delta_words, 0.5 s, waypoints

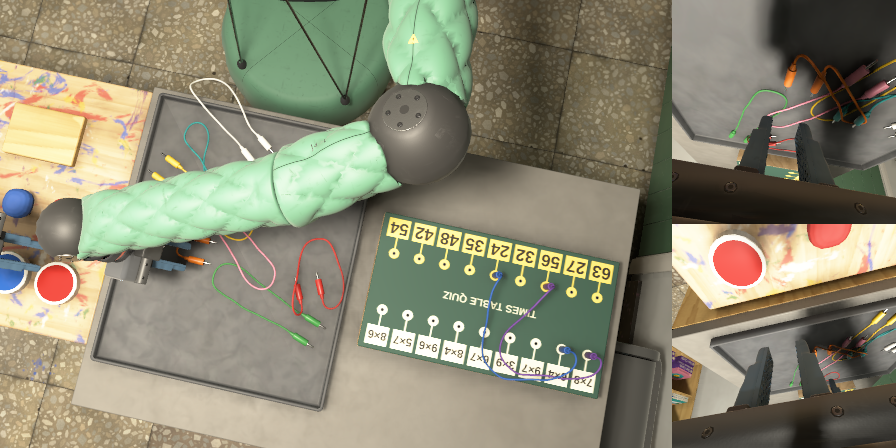R -496 1010 77, 52 85 -11, 21 0 98, 26. L -265 1036 79, 51 85 -11, 22 -1 98, 26. Base. Camera 1137, 0 99 13, 100 0 0

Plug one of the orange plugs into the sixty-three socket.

R right 1 down 15 tipaway 0 L right 1 down 29 tipaway 0 B500500499
